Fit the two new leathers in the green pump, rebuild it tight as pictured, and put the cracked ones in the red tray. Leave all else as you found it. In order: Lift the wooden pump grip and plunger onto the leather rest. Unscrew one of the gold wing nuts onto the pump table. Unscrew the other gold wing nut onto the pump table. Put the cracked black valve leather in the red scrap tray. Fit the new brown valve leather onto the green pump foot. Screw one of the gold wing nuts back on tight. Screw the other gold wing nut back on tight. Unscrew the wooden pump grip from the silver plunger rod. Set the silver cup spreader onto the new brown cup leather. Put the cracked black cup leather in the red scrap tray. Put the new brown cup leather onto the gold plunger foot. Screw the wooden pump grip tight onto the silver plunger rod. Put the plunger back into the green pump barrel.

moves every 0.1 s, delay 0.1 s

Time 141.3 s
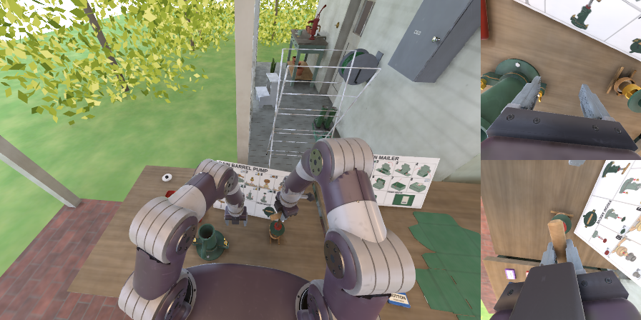C546 R547679340500600500482500598023e548559309 L495710344500600500600500499075e484588320

R499499499500559501500
R499499499500559500500
R499499499500559500500
R499499499500559501500
R499499499500559501500
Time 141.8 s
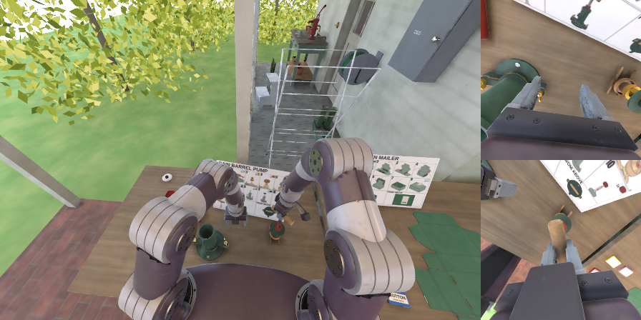C546 R547679340500600500578500562023e548559309 L494710344500600500600500499075e483588320

R499499499500559501500
R499499498500559501500
R499499498500559501500
R499499499500559501500
R499499499500559501500
